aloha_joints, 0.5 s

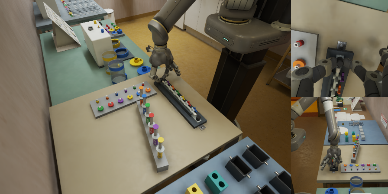R joints -47 51 -52 132 60 46 91, 428 -4 42, -5 -1 -100, -96 -28 5, 10, tips 0 -17 174, 30 99 175, 0 16 177, -30 99 175. Torso joints 869. Base. Camera 727 634 599, -22 -68 -70, -94 34 -4
[-0.824, 0.890, -0.901, 2.303, 1.048, 0.803, 1.591, 0.06, 0.000, -0.017, 0.174, 0.030, 0.099, 0.175, 0.000, 0.016, 0.177, -0.030, 0.099, 0.175, 0.869, 0.000, 0.000, 0.000]

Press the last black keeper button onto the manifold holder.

[-0.809, 0.909, -0.879, 2.295, 1.072, 0.795, 1.580, 0.00, 0.000, 0.007, 0.162, 0.030, 0.099, 0.175, 0.000, -0.023, 0.155, -0.030, 0.099, 0.175, 0.868, 0.000, 0.000, 0.000]
